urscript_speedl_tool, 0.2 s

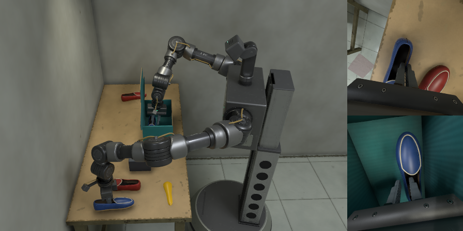R -101 1119 1401, -12 99 0, -99 -12 -11, 22. L -282 1125 841, 0 100 0, -22 0 97, 4. Base. Camera 1158, 0 61 80, 100 -1 0

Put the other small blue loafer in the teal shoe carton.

speedl(in_tool([-0.001, 0.020, -0.172, 0.00, 0.00, 0.00]), a=5) # right
rq_move(203) # right
speedl(in_tool([-0.039, 0.020, -0.149, 0.00, 0.00, 0.45]), a=5) # left
rq_move(254) # left
set_base([0.000, 0.000, 0.00])
